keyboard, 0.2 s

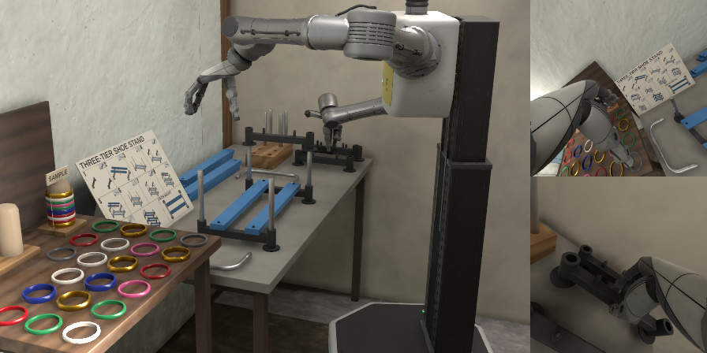R 272 748 2708, 0 100 1, 36 0 93, 16, tips 16 32 134, 25 65 135, 6 65 135, -11 45 61. L -128 375 1701, -6 100 2, 95 7 -31, 104, tips 9 10 133, 25 -112 135, 6 -113 135, -11 -113 131. Base. Camera 809, 0 31 95, 100 0 0

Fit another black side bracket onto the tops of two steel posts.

R> a1 r7 x15 thumb -1 0 0 ring 0 1 -1
